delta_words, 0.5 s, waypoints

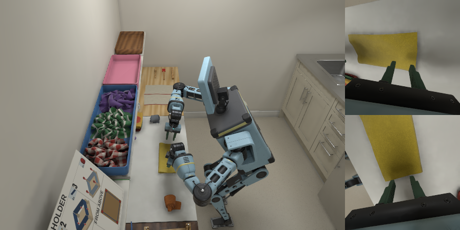R 5 1274 1336, -17 98 -9, -99 -17 1, 39. L 1 1273 1103, -22 93 28, -26 23 -94, 36. Base. Camera 1348, 1 62 78, 100 -2 0

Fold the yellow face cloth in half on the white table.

R left 13 near 9 tipaway 2 ccw 1 tipright 4 L left 7 up 3 away 5 tipaway 1 ccw 31 tipright 14 open 3 B500500500
